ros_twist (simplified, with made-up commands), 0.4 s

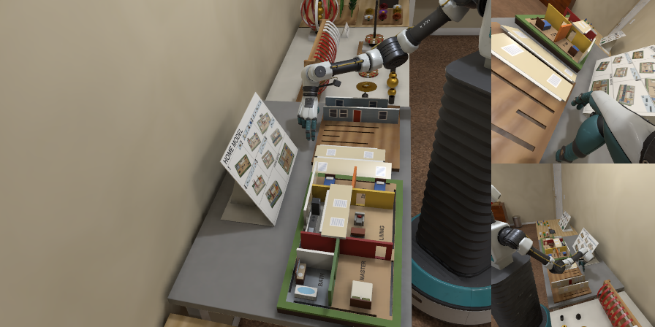R 474 -437 56, -3 -2 -100, 70 71 -3, 88, tips 15 -5 124, 24 98 126, 6 98 126, -10 40 66, -21 39 59. Base. Camera 1311 758 1078, -31 -72 -62, -87 48 -12

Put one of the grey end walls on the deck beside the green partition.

twist: {linear: {x: 0.016, y: 0.016, z: -0.001}, angular: {x: -0.02, y: 0.02, z: 0.00}}
gripper: {position: 0.088}
thumb: {thumb_x: 0.000, thumb_y: 0.000, thumb_z: 0.000}
index: {index_x: 0.000, index_y: 0.000, index_z: 0.000}
middle: {middle_x: 0.000, middle_y: 0.000, middle_z: 0.000}
ring: {ring_x: 0.000, ring_y: 0.000, ring_z: 0.000}
little: {little_x: 0.000, little_y: 0.000, little_z: 0.000}
cmd_vel: {linear: {x: 0.082, y: 0.091}, angular: {z: -0.001}}
